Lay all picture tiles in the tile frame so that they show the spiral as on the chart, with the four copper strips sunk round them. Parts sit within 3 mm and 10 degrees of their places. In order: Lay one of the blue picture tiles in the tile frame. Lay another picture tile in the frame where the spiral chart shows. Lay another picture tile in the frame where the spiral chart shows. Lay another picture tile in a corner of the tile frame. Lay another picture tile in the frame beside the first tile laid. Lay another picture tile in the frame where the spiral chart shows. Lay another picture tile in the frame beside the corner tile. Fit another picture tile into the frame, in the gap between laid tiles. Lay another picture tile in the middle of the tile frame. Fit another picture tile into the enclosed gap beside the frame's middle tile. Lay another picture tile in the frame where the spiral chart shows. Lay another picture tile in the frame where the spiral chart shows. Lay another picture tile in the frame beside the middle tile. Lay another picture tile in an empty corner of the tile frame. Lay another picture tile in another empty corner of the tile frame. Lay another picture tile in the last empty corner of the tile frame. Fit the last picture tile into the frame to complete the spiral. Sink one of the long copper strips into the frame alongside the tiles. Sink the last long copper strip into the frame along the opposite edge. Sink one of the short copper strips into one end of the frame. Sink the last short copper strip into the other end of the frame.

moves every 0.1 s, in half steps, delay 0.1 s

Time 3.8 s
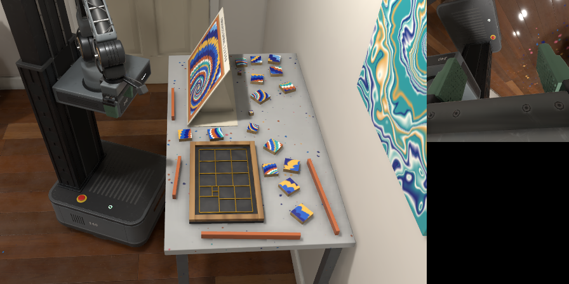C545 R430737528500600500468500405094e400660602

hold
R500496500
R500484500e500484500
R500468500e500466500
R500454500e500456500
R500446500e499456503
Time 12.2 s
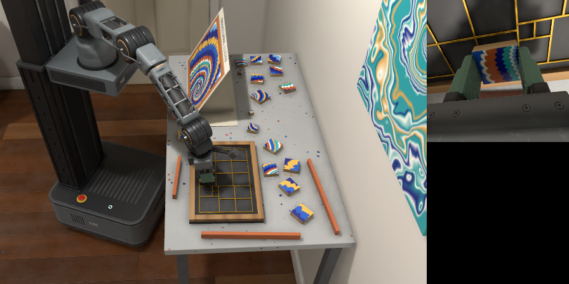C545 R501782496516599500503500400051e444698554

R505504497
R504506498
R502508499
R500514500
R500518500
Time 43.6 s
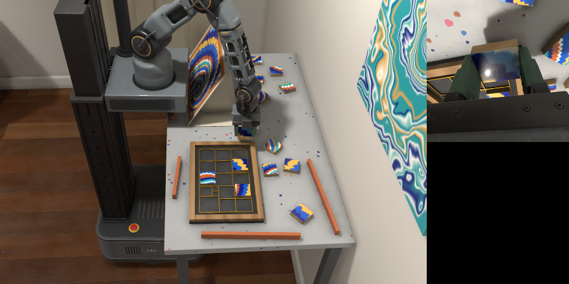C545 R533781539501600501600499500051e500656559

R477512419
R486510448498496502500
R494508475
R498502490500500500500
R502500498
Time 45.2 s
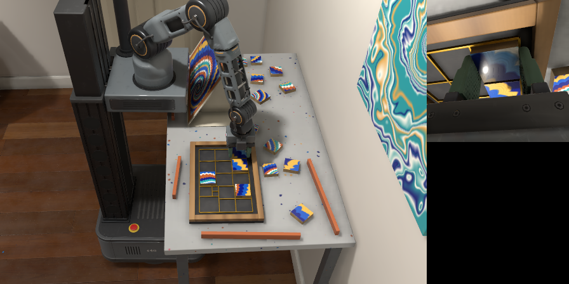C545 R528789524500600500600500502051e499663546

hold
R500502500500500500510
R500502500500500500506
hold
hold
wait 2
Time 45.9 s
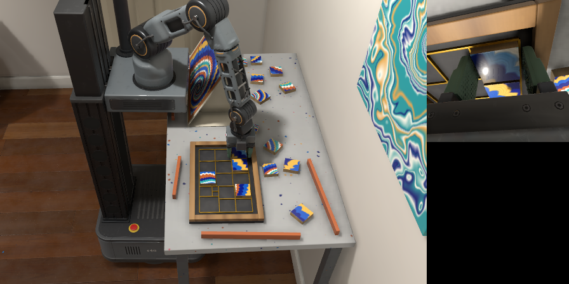C545 R528789524500600500600500502056e499664546

hold
hold
R500482500
R502466502500502500508
R506458509500508500500
R514460524500518502500
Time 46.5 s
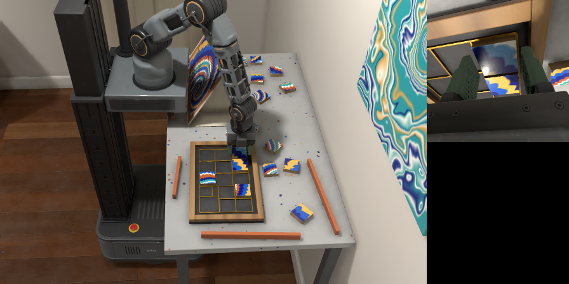C545 R528784524500600500600500501058e498661548

R527474544500536500500
R537490565500552500500
R543498576500562500500
R547500580500566500500
R548500583500570500500
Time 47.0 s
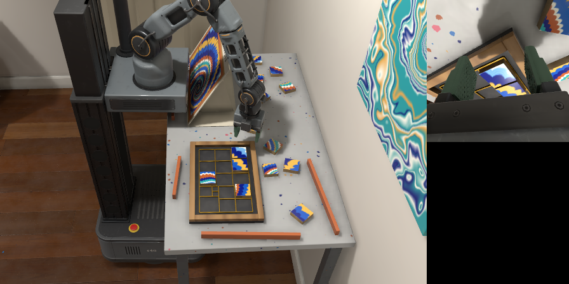C545 R537780539500600500592500461065e500657557

R548500583500570500500
R548500583500568500500
R548500583500568500500
R550500585500570500500
R548500585502570500500
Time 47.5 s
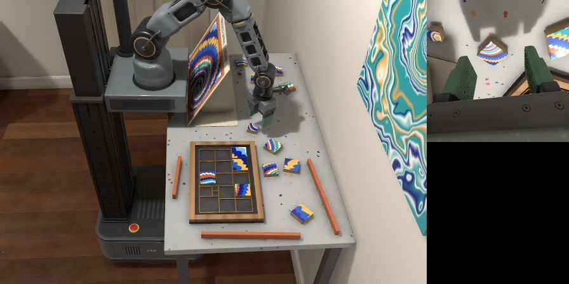C545 R550780561500600499551500414065e506658570

R550500585502570498500
R550500585500572498500
R550500587500572500500
R551500589500574500500
R553500591500574500500
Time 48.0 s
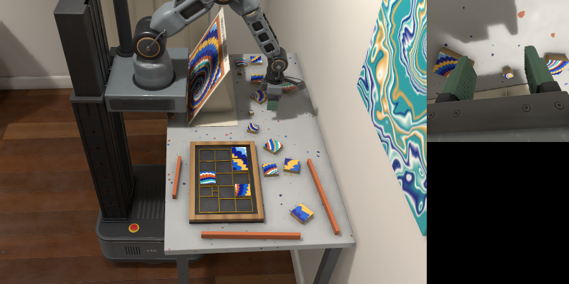C545 R563780585500600499488499401065e512662583

R553500591502574500500
R553500591502576498500
R553502591500576498500
R551504589500574500500
R548508583500568500500
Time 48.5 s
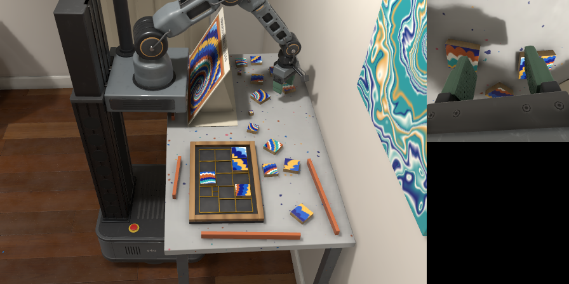C545 R576780609500600499428499431065e517670596

R536508563502552498500
R522508539502534498500
R511504517
R505502505500504500500
hold
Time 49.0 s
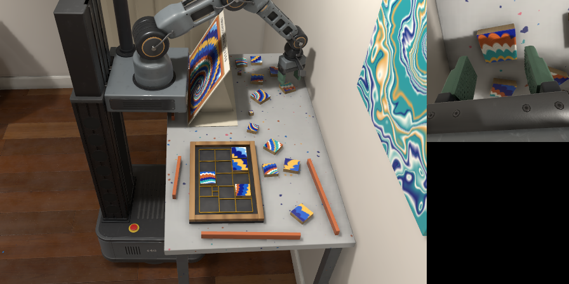C545 R583781621500600500409500459065e520679603

hold
R500518498
R498536498
R498542498
R500536500
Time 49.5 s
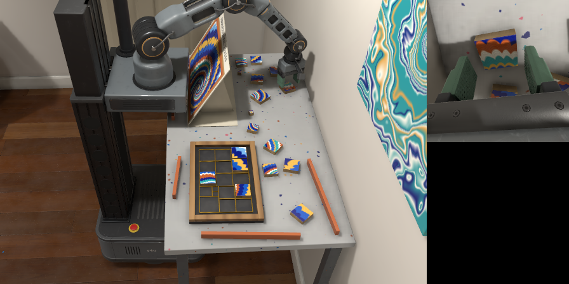C545 R583786621500600500409500459065e521681604

R500526498
R500516500
R500506500
hold
hold
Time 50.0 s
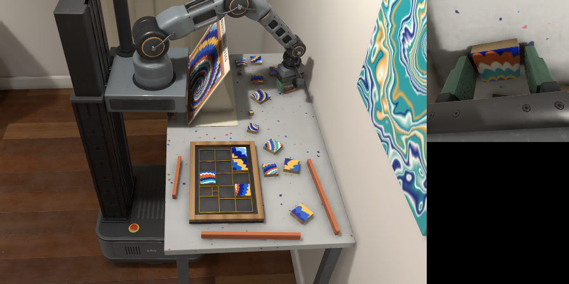C545 R583791621500600500409500459065e523685604

R500498500500500500481
hold
hold
hold
hold
hold
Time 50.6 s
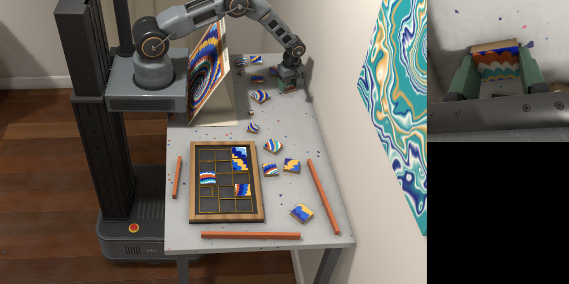C545 R583791621500600500409500459051e523685604

R500500500500500500493
R500500500500500500504
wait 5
R500484500
R500466498
R492450485500490500500
R477450469500478500500
R458464442500460500500
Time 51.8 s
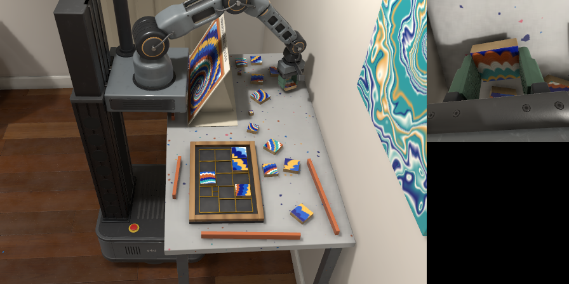C545 R582785620500600500410500456051e521680603

R442482418500442500500
R434494403500432502500
R429498398500428502500
R427500398500428500500
R429500398498428500500
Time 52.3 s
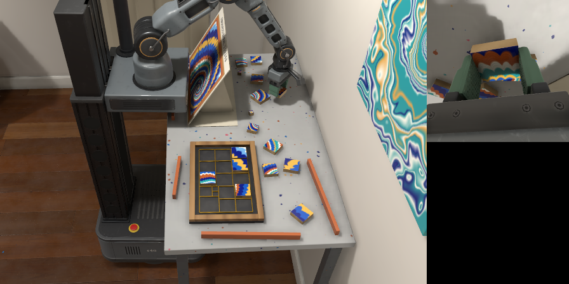C545 R566780596500600500449501414051e513663589

R429500400498430500500
R430500404498432500500
R432500406500434500500
R432500406500434502500
R432500406498434502500
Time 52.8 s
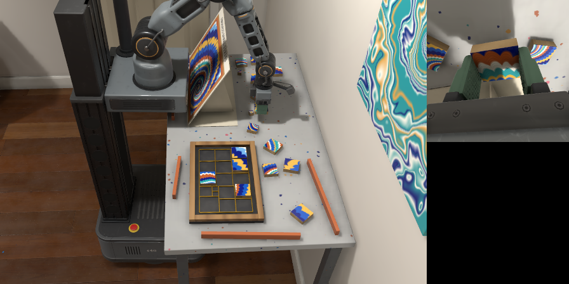C545 R549780573501600500503500400051e507657578

R433500410498436500500
R433500411500438500500
R433500413500440500500
R435500413498440500500
R435500413498438500500
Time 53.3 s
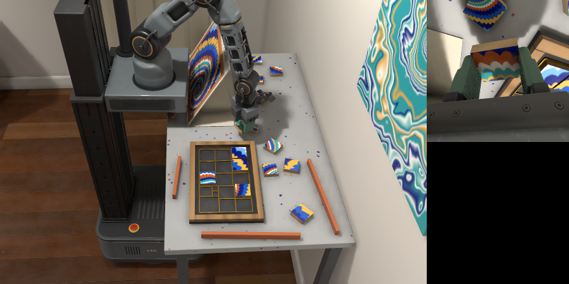C545 R531780549501600501558500418051e499654563

R434500415500438500500
R434502415500440500500
R434502415498440500500
R434504415498440500500
R436506417498442500500
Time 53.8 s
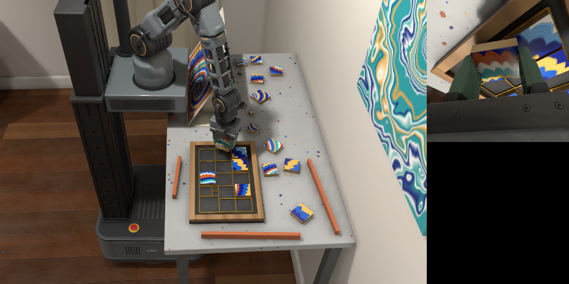C545 R514781527501600501592500461051e489653549

R441508422500446502500
R456510442500460502500
R472512462498474500500
R487508482498488500500
hold
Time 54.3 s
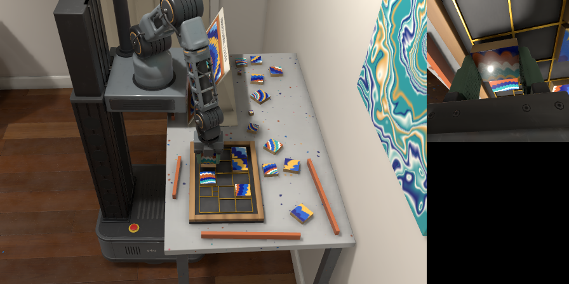C545 R501783510500600501600500501051e481656538

hold
hold
R502508498
R502514498
R502518500
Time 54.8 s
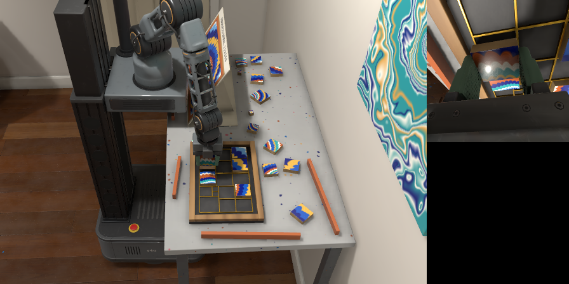C545 R500784509500600500600500503051e481657538

R500518500
R500518500
R500514500
R500508500
hold
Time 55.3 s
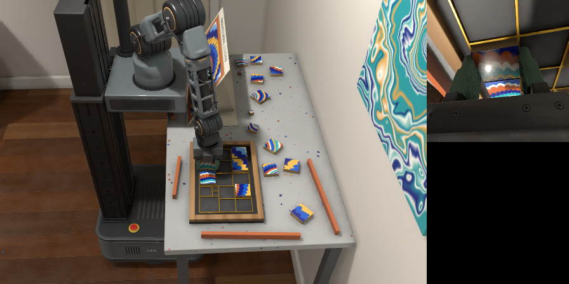C545 R501788509500600500600500502051e483661535

hold
R500502500500500500510
R500502500500500500506
hold
hold
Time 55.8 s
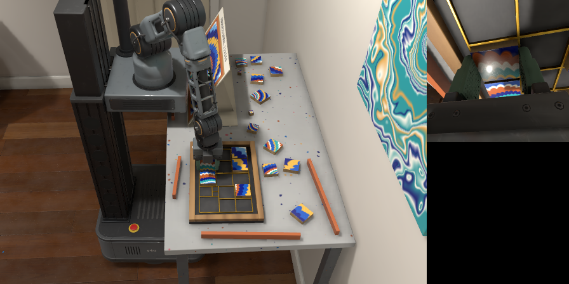C545 R501789509500600500600500502056e483661535

hold
hold
hold
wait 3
R500484500
R502468502500498500474
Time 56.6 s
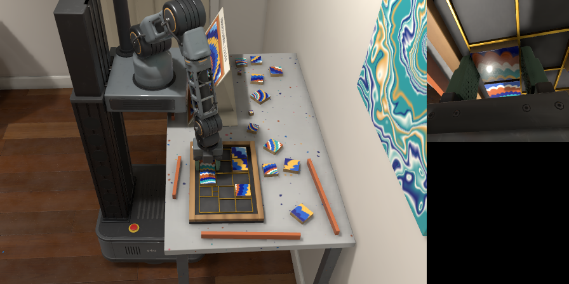C545 R501788509500600500600500502057e483660535

R508458513
R519460531500496500500
R540470558500492500500
R562480581500488500500
R580482594500488500500
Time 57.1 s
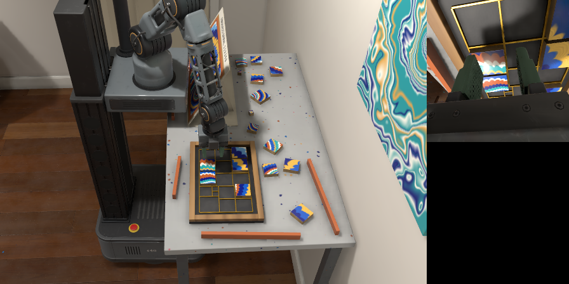C545 R506779518500600500600500507042e483654543

R591482597500486500500
R600488593500486500500
R606498590502486500500
R608508590502486500500
R602514593502486500500
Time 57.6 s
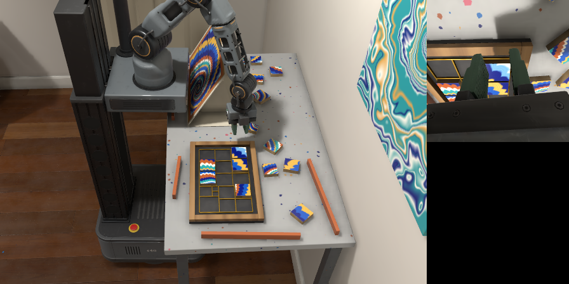C545 R532776542500600499598501519031e495652560

R588518603500486500500
R567520615500484498500
R527516619502486498500
R492512613502488500500
R475508585502492500500
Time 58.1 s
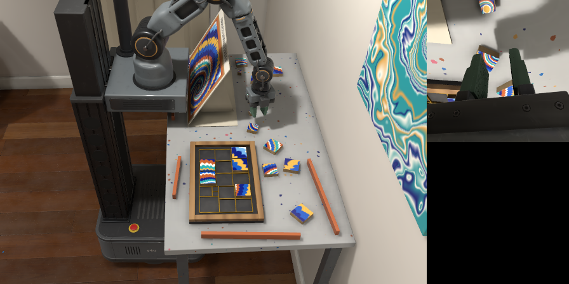C545 R546781574499600499594501533031e507657578

R476508552502494500500
R485506523
R495502507
R498500500500500500500
hold
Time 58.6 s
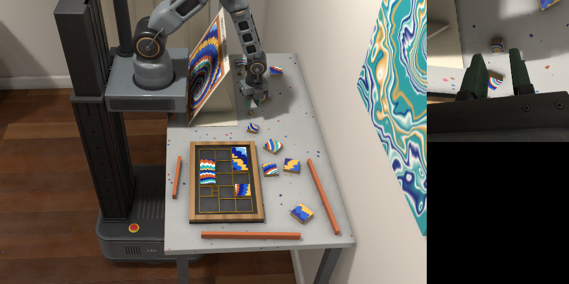C545 R543782581500600500594500535031e507656582

R500500500
R500504500
R500518500500502500500
R500534502500504500500
R500540502500504500500
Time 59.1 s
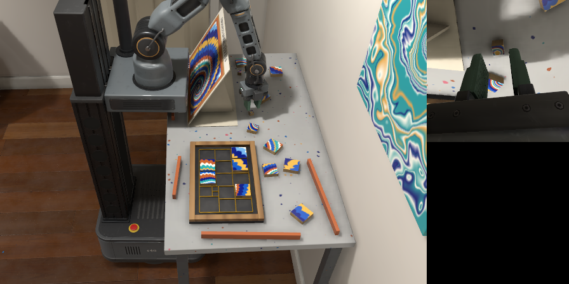C545 R543784581499600500594501535031e508657582

R500538500
R500526498
R500514500
R500506500
hold
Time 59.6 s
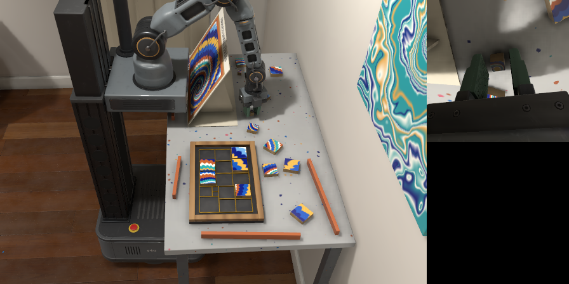C545 R543792581499600500594501533031e513663582

hold
R500498500500500500479
hold
hold
hold
hold
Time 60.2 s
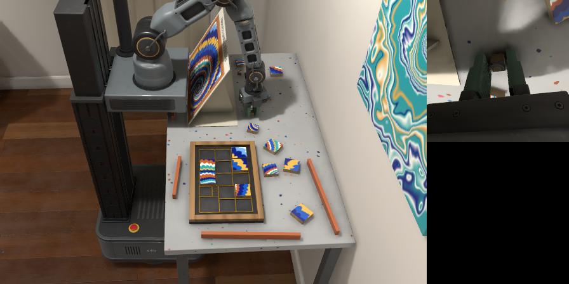C545 R543792581500600500594501533019e513663582

hold
hold
hold
R500484500
R500464498500502500500
R497452482500508500500
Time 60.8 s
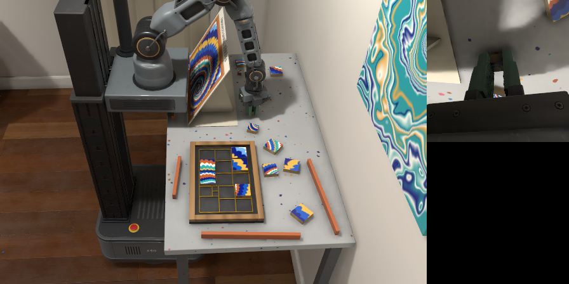C545 R543789581500600500594500533016e512662582

R492452461500520500500
R482466428500538500500
R472482399500554500500
R463494380500562500500
R457500373498568500500
